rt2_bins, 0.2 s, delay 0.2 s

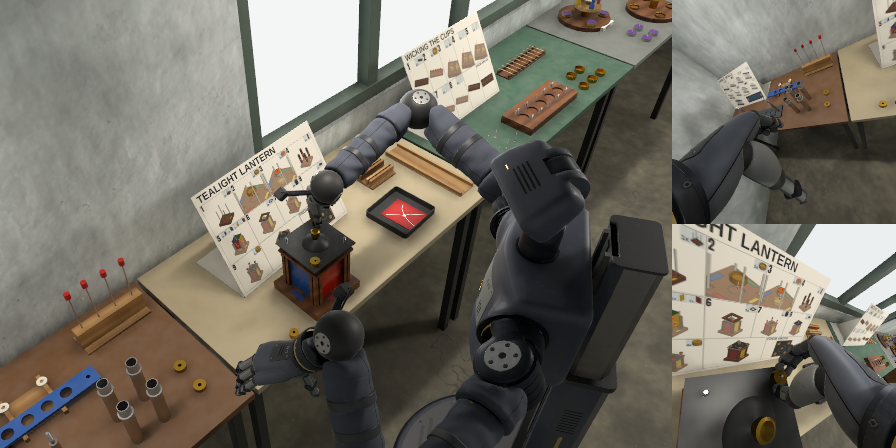R 547 -219 186, 0 0 -100, 39 -92 0, 17, tips 13 29 124, 24 62 125, 6 61 125, -10 43 56, -22 42 51. L 442 343 348, 0 0 -100, -100 0 0, 96, tips 15 12 123, 21 -106 124, 4 -106 125, -13 -107 122, -28 -104 102. Base. Camera 204 870 1287, 18 -69 -70, -97 -26 0

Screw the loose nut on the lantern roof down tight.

0 128 128 128 128 128 128 171 129 122 128 128 134 128 128 134 128 128 127 130 128 127 129 128 128 128 128 128 128 0 128 128 128 128 128 128 128 128 128 128 128 128 128 128 128 128 128 128
